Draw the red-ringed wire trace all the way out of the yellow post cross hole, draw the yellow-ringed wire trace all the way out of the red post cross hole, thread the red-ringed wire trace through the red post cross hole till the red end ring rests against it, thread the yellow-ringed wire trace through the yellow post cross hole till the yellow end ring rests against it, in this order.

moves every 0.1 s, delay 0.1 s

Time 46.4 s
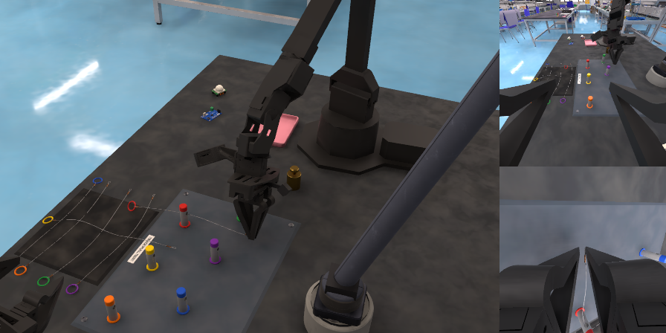C538 R501664413491592462463462415017 L436625360539535585590504457066

R480487505
R464486513498502504500
R448487520499503506500
R441492522501505510500
R439499522503506513500
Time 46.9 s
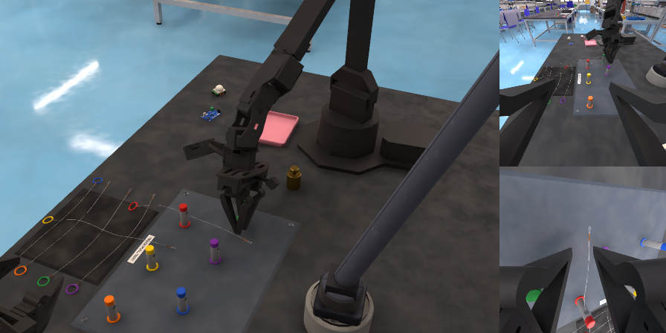C538 R492662418489592463464461415026 L436625360539535585590504457066

R445501517503506514500
R456501512502505513500
R469499506501504510500
R480497502
hold
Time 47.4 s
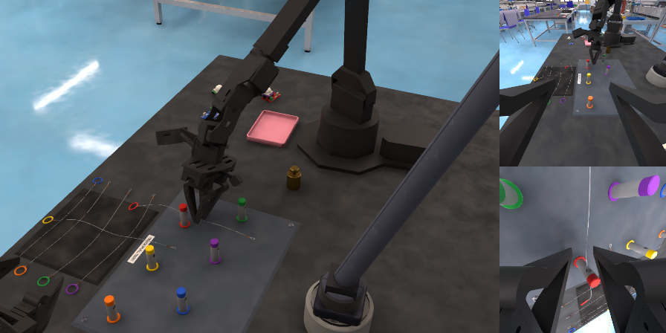C538 R476665425474591469463461416026 L436625360539535585590504457066

hold
hold
R491492497498501502474
hold
hold
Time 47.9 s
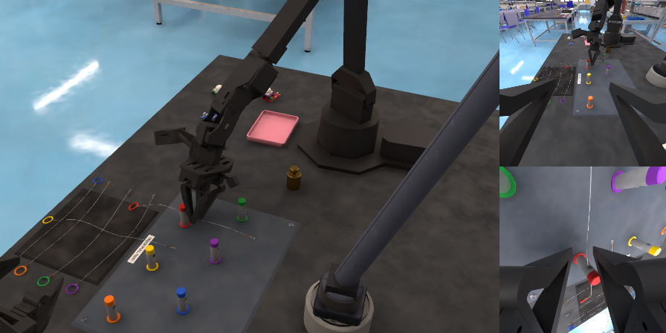C538 R475665425473591469464461416016 L436625360539535585590504457066

hold
R493493498
hold
hold
hold
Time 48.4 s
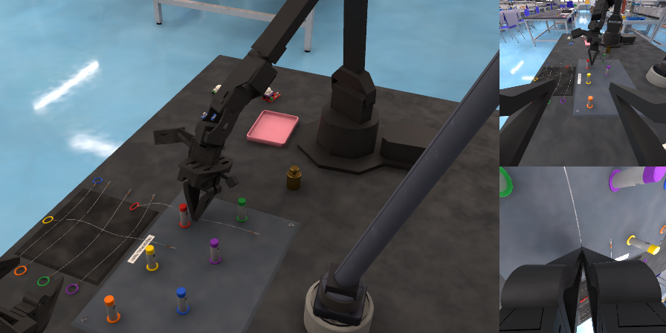C538 R475665425473591469463461416000 L436625360539535585590504457066

hold
hold
hold
hold
hold
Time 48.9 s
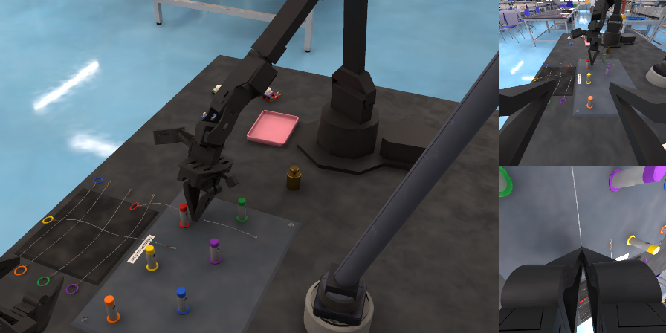C538 R475665425473591469463461416000 L436625360539535585590504457066

hold
hold
hold
hold
hold
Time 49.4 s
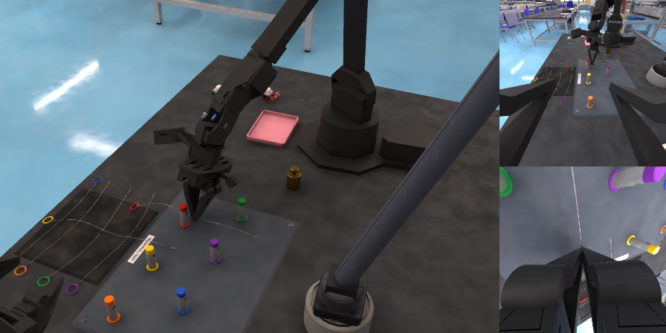C538 R475665425473591469463461416000 L436625360539535585590504457066

R495493498
R506491494498499500500
R519489489496497497500
R534488482495494494500
R544487476494493492500
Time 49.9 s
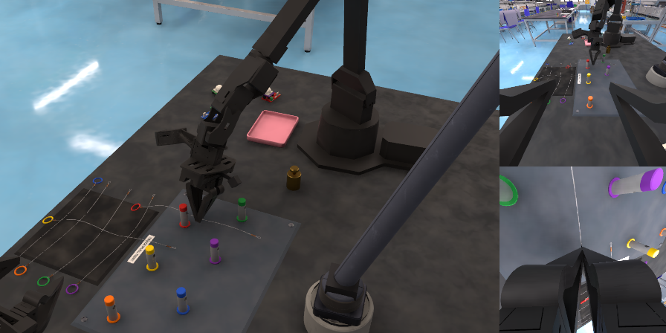C538 R479665423478592467463461416000 L436625360539535585590504457066

R546488475494493492500
R542489477495495493500
R532490482496497496500
R523490486
R517491489497500500500
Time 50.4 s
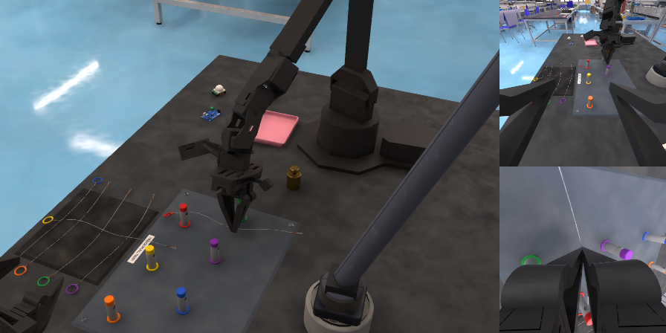C538 R495664416489592463464461415000 L436625360539535585590504457066

R513491491
hold
hold
hold
hold
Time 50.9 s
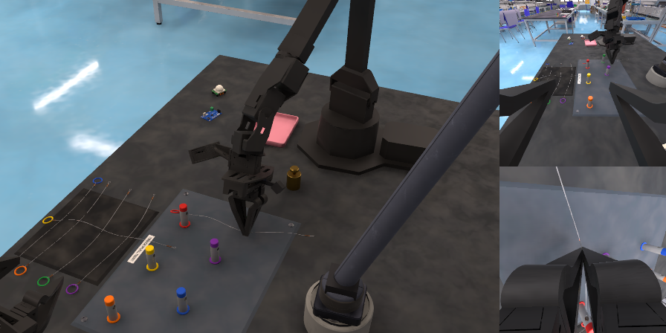C538 R498664415490592462464461415000 L436625360539535585590504457066

hold
hold
hold
hold
R497494497
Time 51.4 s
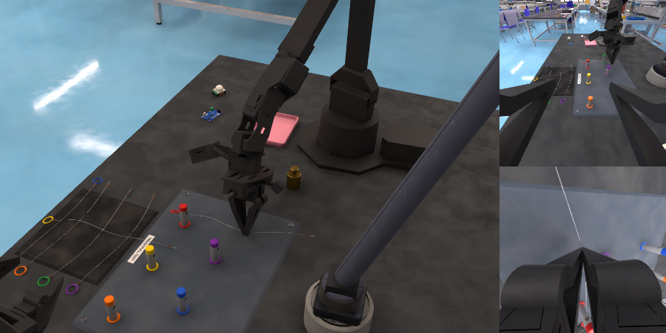C538 R498664415490592462464461415000 L436625360539535585590504457066

hold
hold
R498494498499500501500
R497494497498500501500
hold
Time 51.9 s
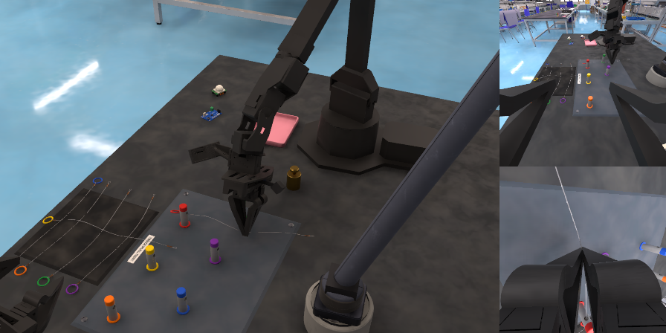C538 R498664414490592462464461415000 L436625360539535585590504457066

hold
hold
hold
R496494497499500502520
hold
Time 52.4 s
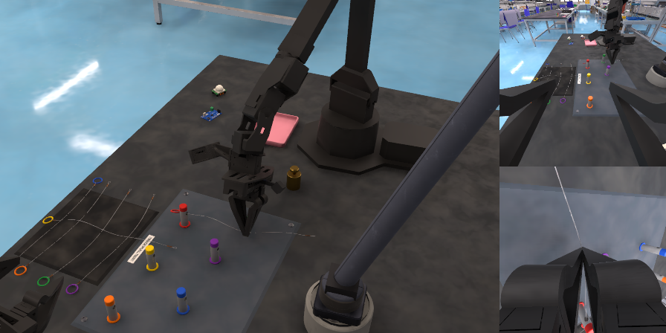C538 R498664414490592461464461415004 L436625360539535585590504457066

hold
hold
hold
hold
hold
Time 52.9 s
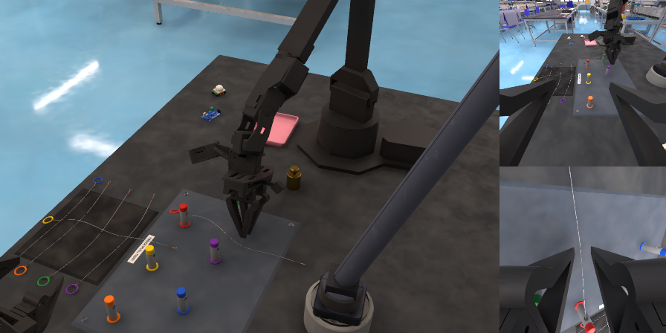C538 R498664414490592462464461415020 L436625360539535585590504457066

hold
hold
hold
hold
hold
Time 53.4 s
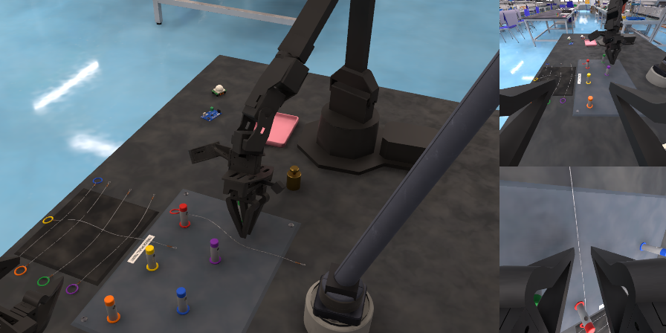C538 R498664414490592462464461415020 L436625360539535585590504457066

hold
R492480496497501502494
R486468497497501503500
R473459499498500503500
R460459502500500503500
R447469506502499503500
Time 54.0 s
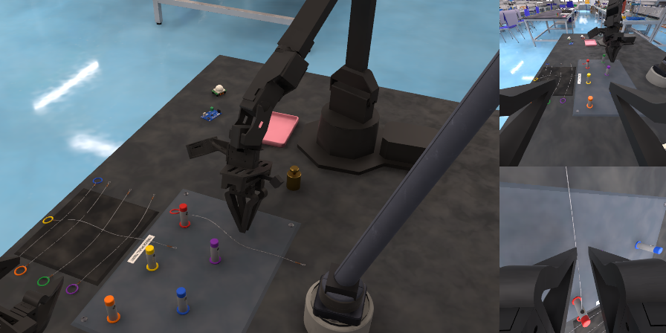C538 R495658415490592462465461415014 L436625360539535585590504457066

R437481508502498503500
R432493510503498503500
R430499510503499503500
R433500509503499503500
R440500508503499503500
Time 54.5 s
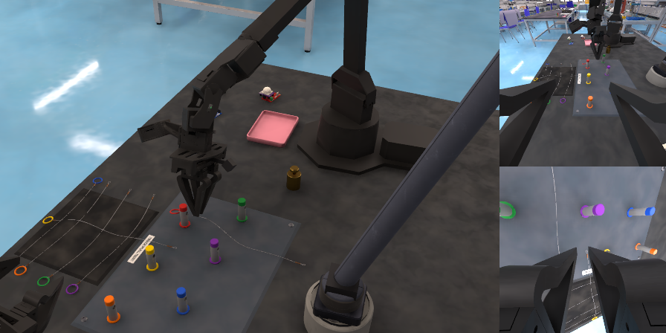C538 R472655419490594467467466412014 L436625360539535585590504457066

R450498506503499502500
R461496504
R474494502
R484492500499499503500
R490492499499499503500
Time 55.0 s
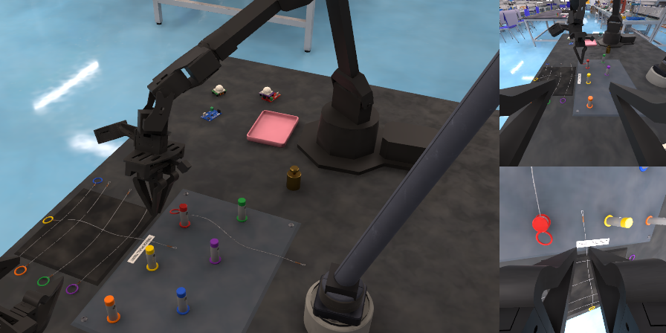C538 R458657421490595471468469410014 L436625360539535585590504457066

hold
hold
R493491499
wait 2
R494496494501500502500
R494501489504500501500
R494508485507500499500
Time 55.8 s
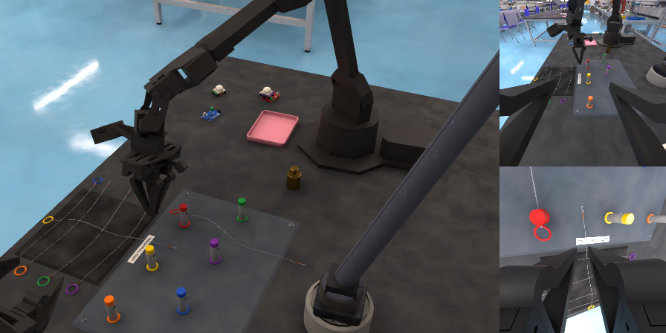C538 R457658422490596472469471410014 L436625360539535585590504457066

R496512481510500498500
R495514481510499498500
R495514483509500499500
R494511486
R493508489
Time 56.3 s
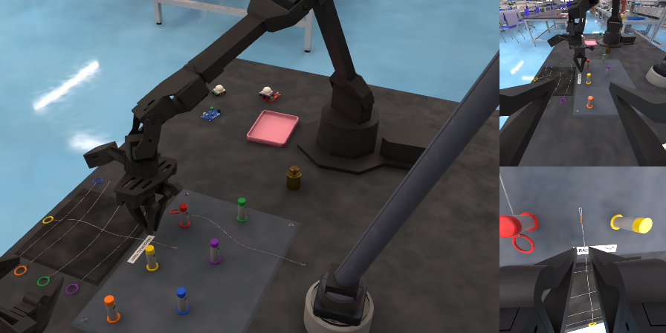C538 R456666417495599486467485407014 L436625360539535585590504457066

R493502491
hold
hold
hold
hold
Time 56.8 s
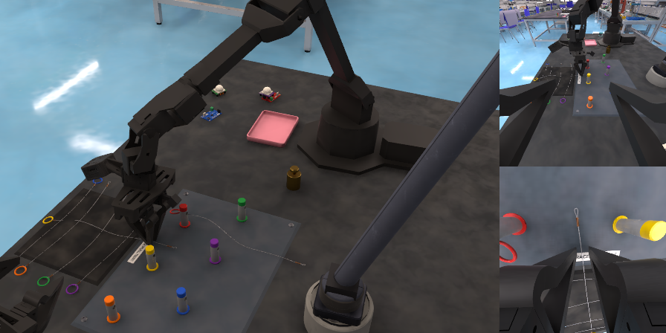C538 R456668416496599487467487407015 L436625360539535585590504457066

R495496494499499503485
hold
hold
hold
hold
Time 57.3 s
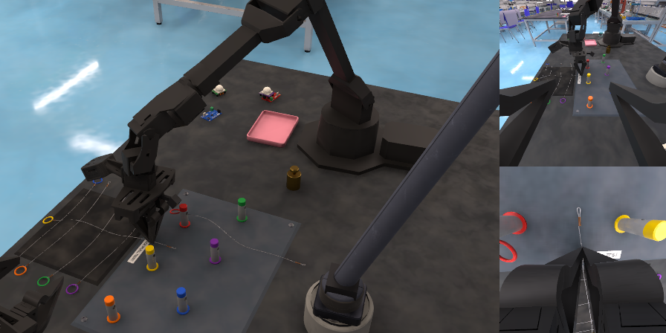C538 R456669416496599488467487406000 L436625360539535585590504457066

R495495493498500502500
hold
hold
hold
hold
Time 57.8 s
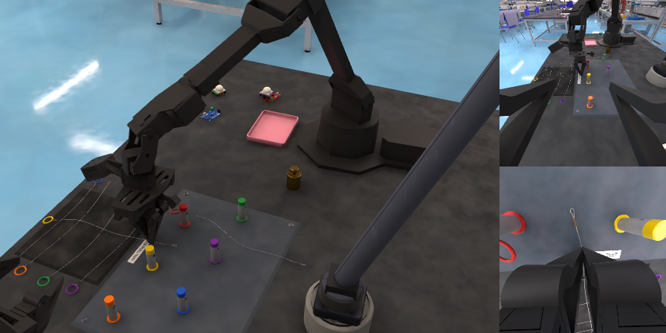C538 R456669416496599488467487406000 L436625360539535585590504457066

hold
R492487497495502504500
R488480501492504505500
R483475504489506506500
R477470508486509506500
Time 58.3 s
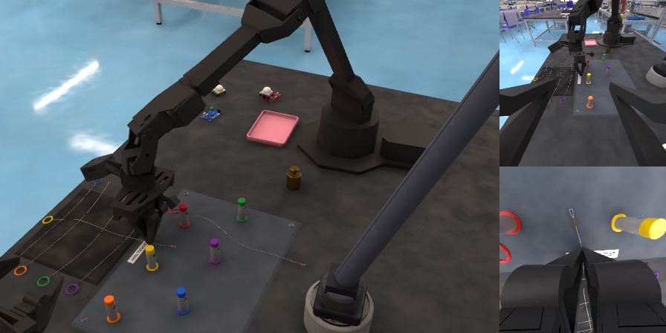C538 R455669415494599485466484408000 L436625360539535585590504457066

R473467507484511507500
R471467503483511507500
R471472490485509506500
R472478477488507505500
R475481470
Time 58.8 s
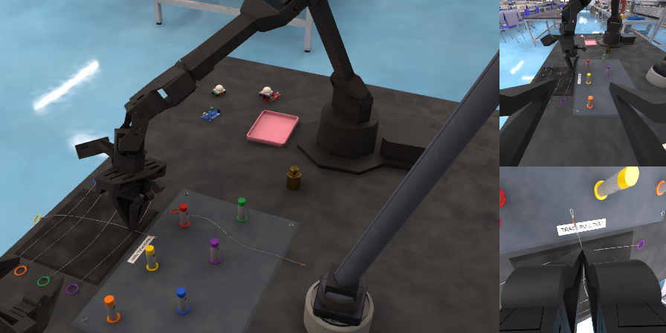C538 R446663417487594469455467417000 L436625360539535585590504457066

R481487472
R491485477497500503500
R498481484497500504500
R501481489
R502482492
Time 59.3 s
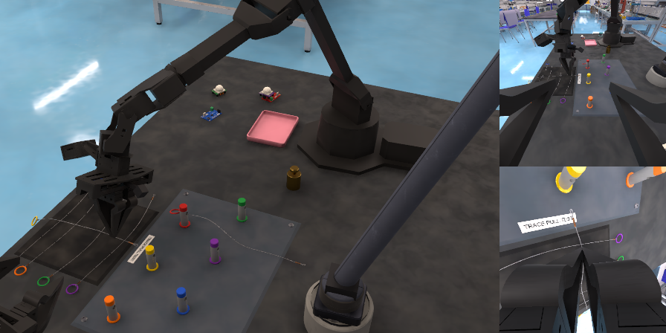C538 R442661410485593466453463420000 L436625360539535585590504457066

R502482493
hold
R500480494
hold
hold
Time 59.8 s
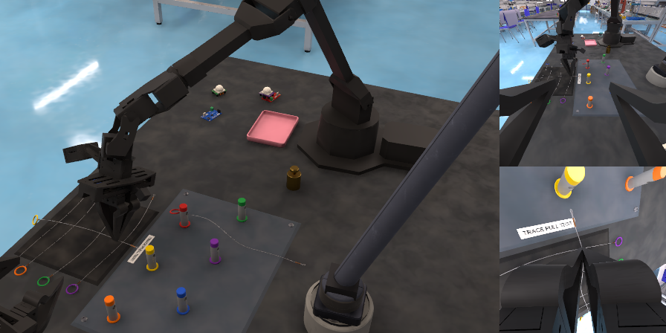C538 R443662409485593466453463420000 L436625360539535585590504457066

R500479494
R501479492
R502478490
R503478489
R503478489
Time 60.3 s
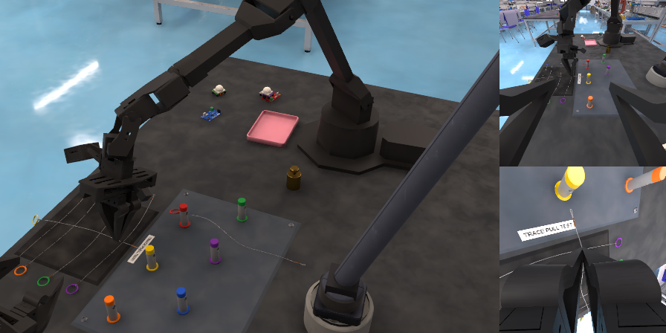C538 R444662408485593466453463420000 L436625360539535585590504457066

R502478490
R501479492
hold
hold
hold
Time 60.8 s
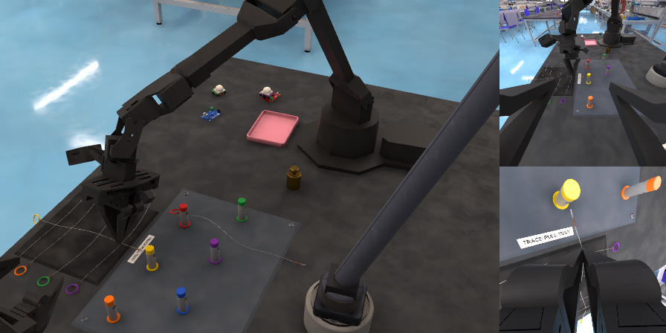C538 R445661407485593466453463420000 L436625360539535585590504457066

hold
R500480494
R501480493
R502481493
R503481492
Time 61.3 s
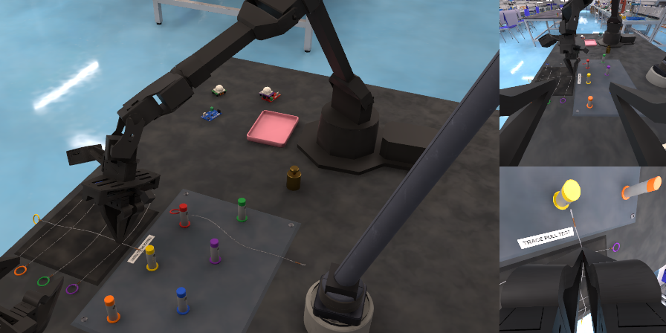C538 R445661407484593466453463420000 L436625360539535585590504457066

R504481492
R504480491
R504480491
R502480492
hold
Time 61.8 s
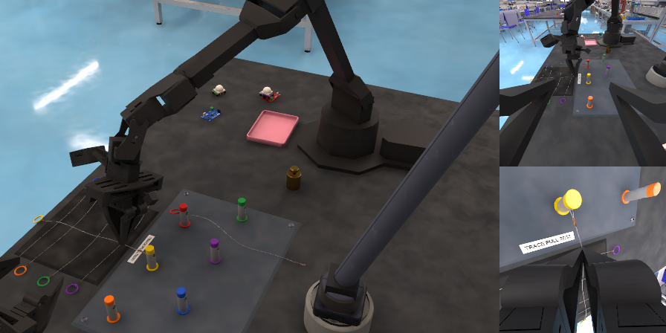C538 R447661406485593466453463420000 L436625360539535585590504457066

hold
hold
hold
hold
hold
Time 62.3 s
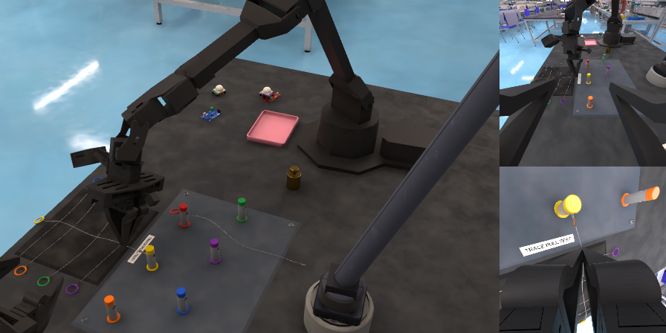C538 R447661406485593466453463420000 L436625360539535585590504457066

hold
hold
hold
hold
hold
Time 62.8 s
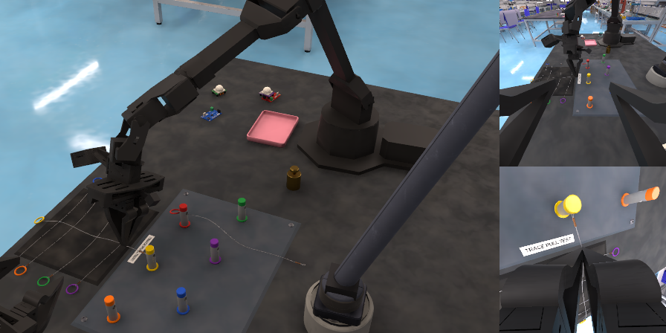C538 R447661406485593466453463420000 L436625360539535585590504457066

hold
hold
hold
hold
hold
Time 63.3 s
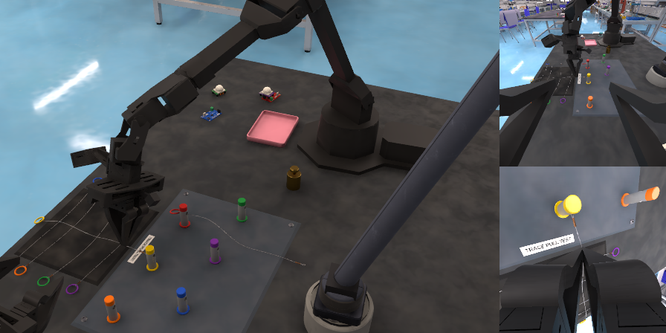C538 R447661406485593466453463420000 L436625360539535585590504457066

hold
hold
hold
hold
hold
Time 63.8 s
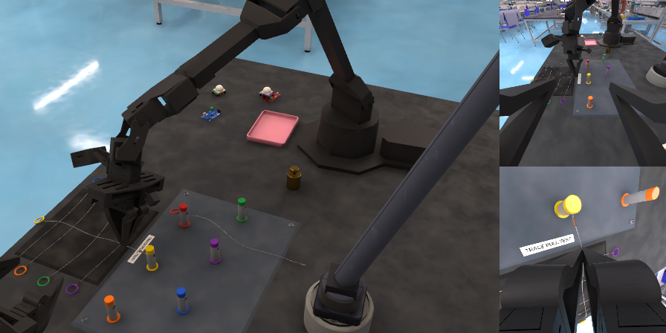C538 R447661406485593466453463420000 L436625360539535585590504457066

hold
R500481496
R501482496
R501482496
hold
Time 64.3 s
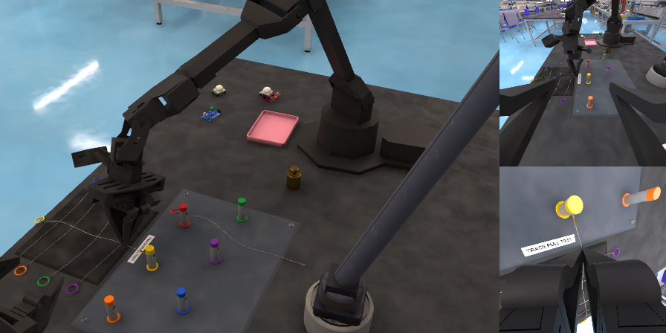C538 R447662406484593466453463420000 L436625360539535585590504457066

hold
hold
hold
R502480494
R504481493
R508481492
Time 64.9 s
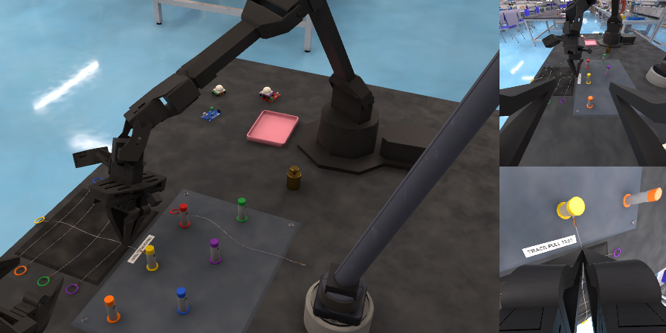C538 R448662406484593466453463420000 L436625360539535585590504457066

R511483490
R513483490
R513484489
R509484491
hold
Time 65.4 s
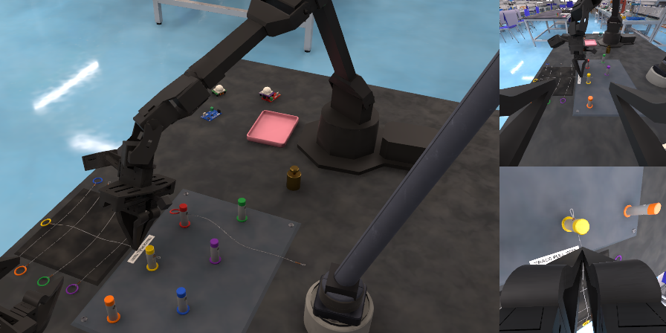C538 R453662404484593466453463420000 L436625360539535585590504457066

hold
hold
hold
hold
R496488497498500502500
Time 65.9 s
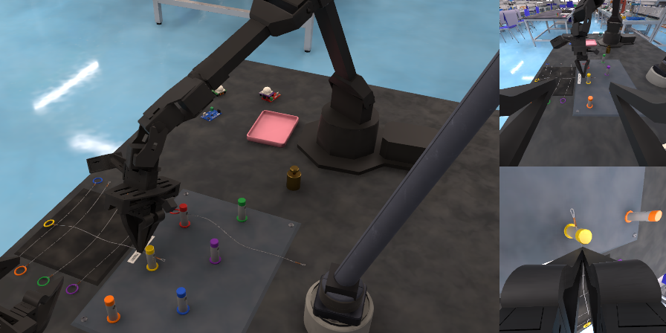C538 R454663404484593466453463420000 L436625360539535585590504457066

hold
hold
hold
R496488497
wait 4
R496488497498500502516
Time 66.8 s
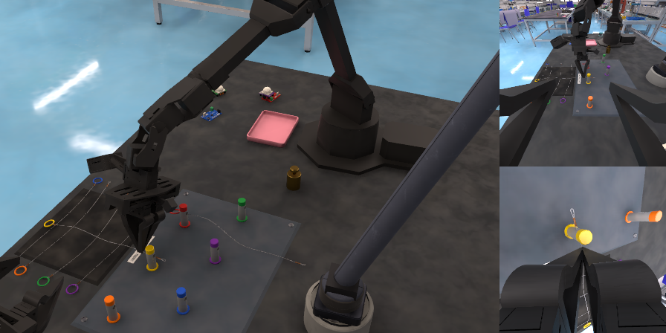C538 R454663404485593466453463420000 L436625360539535585590504457066

hold
hold
hold
hold
R495488497498500503500
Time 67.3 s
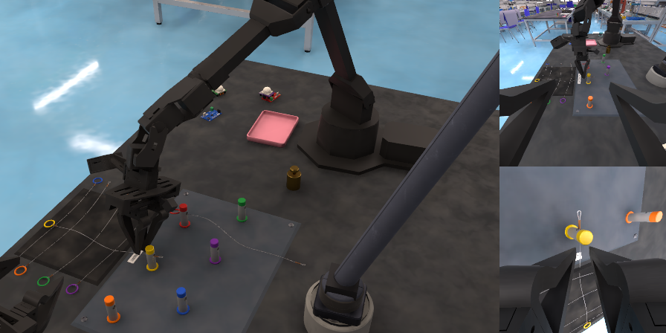C538 R454663404485593466453463420016 L436625360539535585590504457066

hold
hold
hold
R496488497
hold
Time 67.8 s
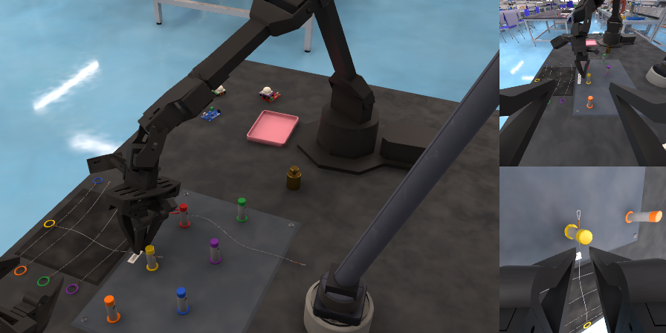C538 R454663404485593466453463420016 L436625360539535585590504457066

R497484499
R499473504
R505463506498501504500
R513455503500503507500
R520458497501504510500
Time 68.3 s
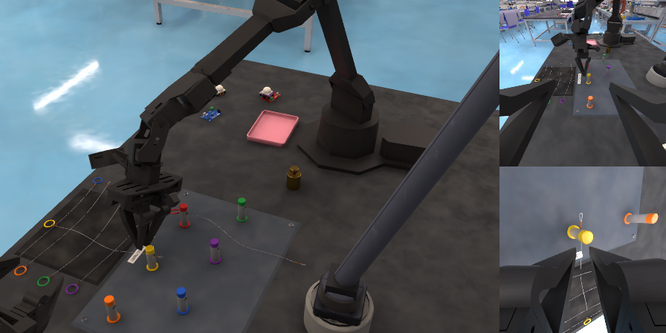C538 R456658406483593467452463420016 L436625360539535585590504457066

R527470487504504513500
R526484480504503513500
R516500478503501511500
R504509480
R496514485
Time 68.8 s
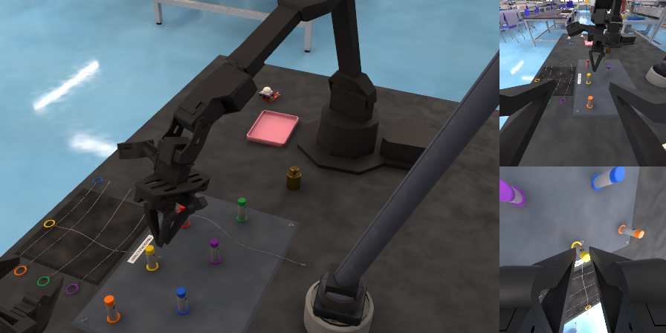C538 R464656400471592474453462420016 L436625360539535585590504457066

R494515489500500502500
R495506491
R496497491
hold
hold
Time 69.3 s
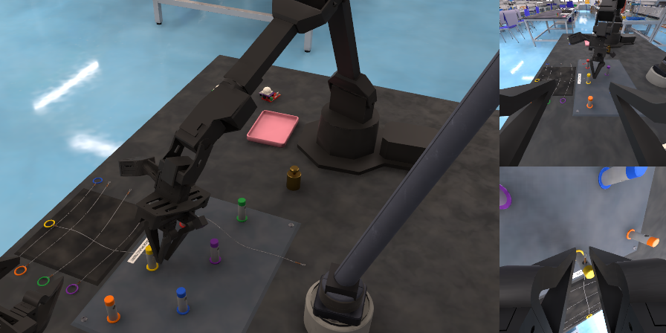C538 R463662399471593476452464420016 L436625360539535585590504457066

R497490492497500502484
hold
hold
hold
hold
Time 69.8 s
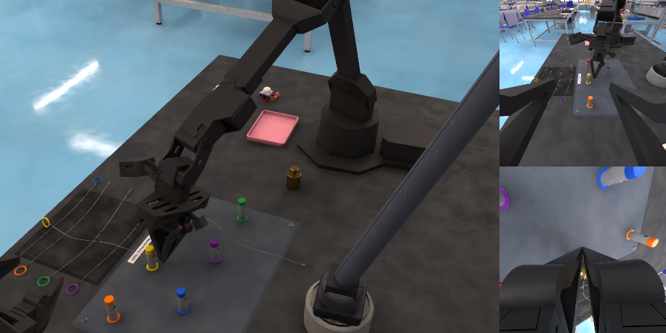C538 R463662399471592475452464420000 L436625360539535585590504457066

hold
hold
hold
R506487490497498501500
R516484487495495500500
